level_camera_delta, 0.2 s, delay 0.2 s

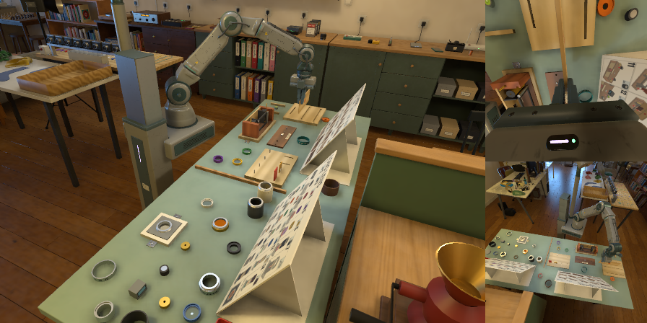R 291 538 1381, 1 100 0, 91 -1 -42, 5. Base. Camera 680, 1 54 84, 100 -2 0

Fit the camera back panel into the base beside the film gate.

R412485448500500501495 B500500500
